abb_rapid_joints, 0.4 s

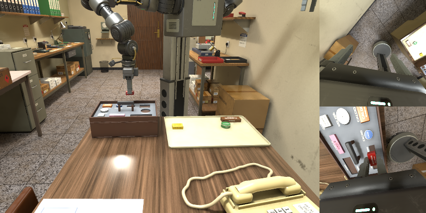R joints 72 105 -115 125 -51 -19 -133, 168 -553 176, 0 0 -100, -82 57 0, 21. L joints 142 31 -140 86 -77 44 130, 538 377 567, 0 0 -100, 0 -100 0, 110. Torso joints 912. Base. Camera 1045 -1031 489, -74 56 -37, 60 80 0
T_ROB_R: MoveAbsJ [71.6,104.5,-114.8,124.9,-50.8,-18.8,-132.9], vmax, fine, tool0;
T_ROB_R: g_MoveTo 21.0;
T_ROB_L: MoveAbsJ [142.3,31.0,-140.2,86.2,-77.0,43.7,130.4], vmax, fine, tool0;
T_ROB_L: g_MoveTo 110.0;
Set_torso [912.5];
Set_base [0.0,0.0,0.0];

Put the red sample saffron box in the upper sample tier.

T_ROB_R: MoveAbsJ [68.7,98.5,-122.6,119.5,-39.2,-20.6,-135.3], vmax, fine, tool0;
T_ROB_R: g_MoveTo 13.2;
Set_base [0.0,-0.1,0.0];
